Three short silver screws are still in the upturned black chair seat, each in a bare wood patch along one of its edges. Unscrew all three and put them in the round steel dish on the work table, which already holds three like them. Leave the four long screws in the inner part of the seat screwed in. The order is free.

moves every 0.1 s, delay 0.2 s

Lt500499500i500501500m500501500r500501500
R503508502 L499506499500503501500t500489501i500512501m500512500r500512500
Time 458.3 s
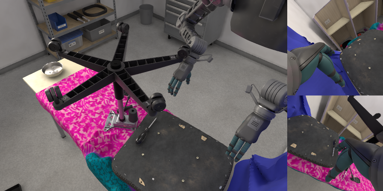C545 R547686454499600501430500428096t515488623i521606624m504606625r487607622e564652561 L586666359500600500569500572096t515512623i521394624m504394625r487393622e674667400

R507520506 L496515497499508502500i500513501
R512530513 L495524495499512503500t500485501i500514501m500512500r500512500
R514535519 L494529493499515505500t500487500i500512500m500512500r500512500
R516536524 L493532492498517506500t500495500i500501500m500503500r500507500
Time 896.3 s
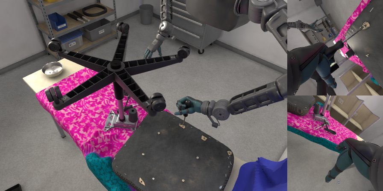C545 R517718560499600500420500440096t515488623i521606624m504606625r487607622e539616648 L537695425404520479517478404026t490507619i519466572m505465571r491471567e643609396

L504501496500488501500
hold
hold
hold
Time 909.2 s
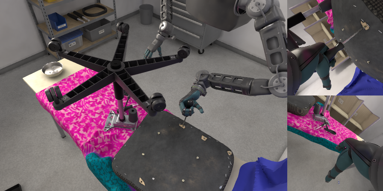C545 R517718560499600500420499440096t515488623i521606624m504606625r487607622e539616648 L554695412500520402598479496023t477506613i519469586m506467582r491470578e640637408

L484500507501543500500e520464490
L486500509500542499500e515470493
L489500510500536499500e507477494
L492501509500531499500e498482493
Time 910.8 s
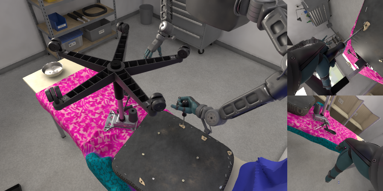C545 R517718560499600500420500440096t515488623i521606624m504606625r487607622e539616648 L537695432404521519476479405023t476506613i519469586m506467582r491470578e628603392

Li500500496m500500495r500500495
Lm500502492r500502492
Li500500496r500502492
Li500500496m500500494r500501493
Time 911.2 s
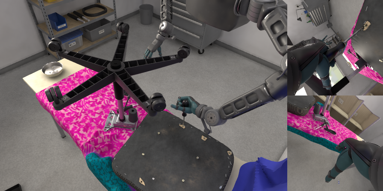C545 R517718560499600500420500440096t515488623i521606624m504606625r487607622e539616648 L537695432404521519476479405023t477506613i519469585m506467582r491469577e628603392

Lr500500493
Li500499497m500498497r501500493
L500500500i500499497m499498496r501500493
hold
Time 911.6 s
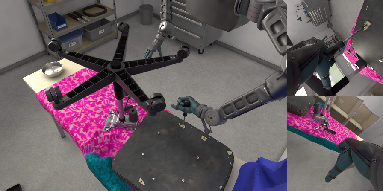C545 R517718560499600500420500440096t515488623i521606624m504606625r487607622e539616648 L537695432404521519476479405022t477506613i519469579m506467573r491471568e628603392

Li500499497m498499496
Li500499497m499499496
Li500498497
Li500498497
L500500499499498500500
L499501493499485501500
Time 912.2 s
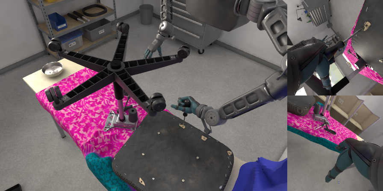C545 R517718560499600500420500440096t515488623i521606624m504606625r487607622e539616648 L537695432404521519476479405024t476506613i519466573m505466571r492472566e628603392

L500501487500472502500i501498497
L504502486500468501500
L505502487499470500500
L505502488500471500500t500499500i500500498
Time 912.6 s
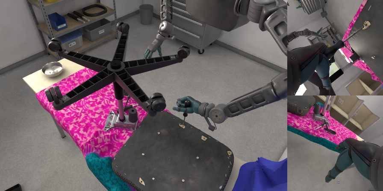C545 R517718560499600500420500440096t515488623i521606624m504606625r487607622e539616648 L537695427402520494502479402026t477506613i520465572m504466570r491471566e636606393

L507502489500472501500
L508502490500472501500e518516511
L508502490500470501500e513519511
L510502490500467501500e505520509
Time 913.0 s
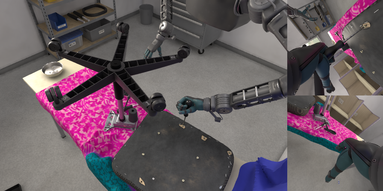C545 R517718560499600500420500440096t515488623i521606624m504606625r487607622e539616648 L539695422411520460536478409027t477506613i520464572m504465571r491471566e647611398

L513502490499464501500
L514502491499462500500
L516503493499461500500
L517503496499461500500
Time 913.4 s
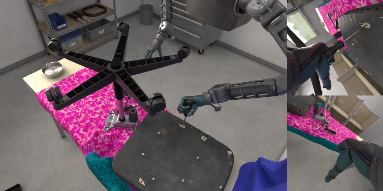C545 R517718560499600500420500440096t515488623i521606624m504606625r487607622e539616648 L543695416437520425572479434026t477506613i520464572m504465571r492471566e650619401

L517502499499461500500
L517502501499461500500e473539517
L517502503499461501500e471539520
L516501505499461501500e471538523
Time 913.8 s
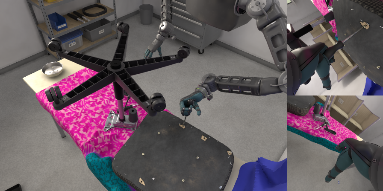C545 R517718560499600500420500440096t515488623i521606624m504606625r487607622e539616648 L553695412491520402597479487027t477506613i520464572m504465571r491471567e643632406

L513501506500469500500
L506501504499484500500
L502500501499494500500
hold
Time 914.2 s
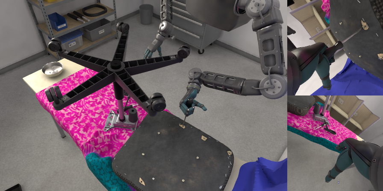C545 R517718561499600500420499440096t515488623i521606624m504606625r487607622e539616648 L560696414535521409593479531026t477506613i520464572m504465571r491471566e633646413

hold
Li500501503m500499506r500499507
Li500501504m501499507
Li501500504m501498507r500499508
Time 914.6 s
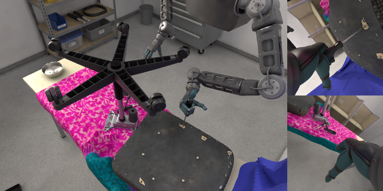C545 R517718560499600500420499440096t515488623i521606624m504606625r487607622e539616648 L561695414537520409592479533026t477506613i520464572m504465571r491471566e632647414

Li501500504m500499506r500499506
Li500501503m500502503r500502503
Li499502502r500503501
Li499502502m500503501r500502501
